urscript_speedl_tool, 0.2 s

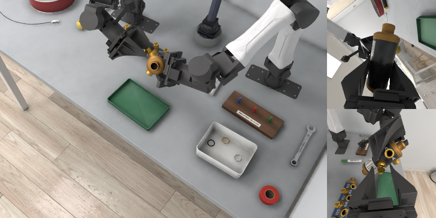R -31 829 716, 72 40 -57, -49 -31 -82, 42. L 3 854 691, -86 15 49, -23 74 -63, 52. Camera 1836, 2 85 52, 100 -2 0

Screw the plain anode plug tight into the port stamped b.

speedl(in_tool([0.000, -0.017, 0.000, 0.01, 0.00, -0.42]), a=5) # right
rq_move(112) # right
speedl(in_tool([0.000, 0.000, 0.000, 0.00, 0.00, 0.00]), a=5) # left
rq_move(111) # left
